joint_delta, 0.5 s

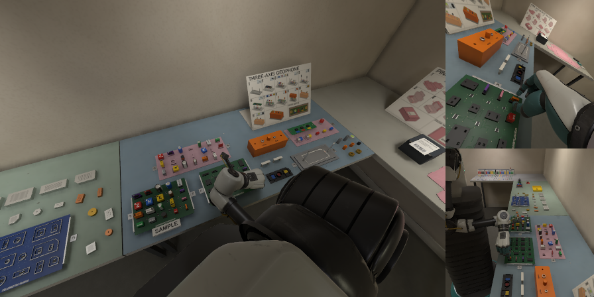R joints -18 5 107 -43 -99 114, 233 -392 50, 10 -23 -97, -40 -90 17, 7, tips 15 31 124, 16 63 126, 6 43 74, -10 40 66, -21 40 59. Torso joints 445. Base. Head -41 52. Camera 46 -53 737, 47 -41 -78, -66 -75 0

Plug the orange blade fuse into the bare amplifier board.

R504500496500500500499t500501499i500500500m500500500r500500499l500500500 B500500500
